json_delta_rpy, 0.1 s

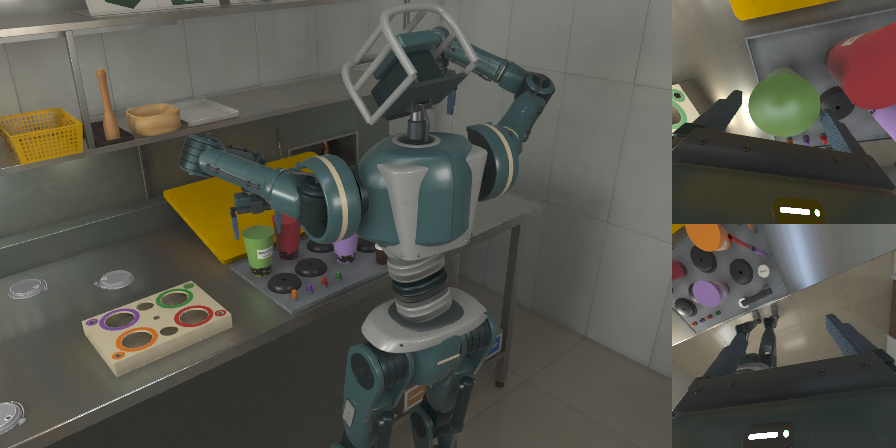R 401 -338 434, 0 0 -100, 0 -100 0, 110. L 515 188 140, 0 -1 -100, -22 -98 1, 110. Base. Camera -964 744 902, 79 -44 -43, -49 -87 -2

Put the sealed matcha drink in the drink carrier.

{"left": {"position": {"x": 0.0, "y": 0.4, "z": -5.3}, "grip": 0.96}}
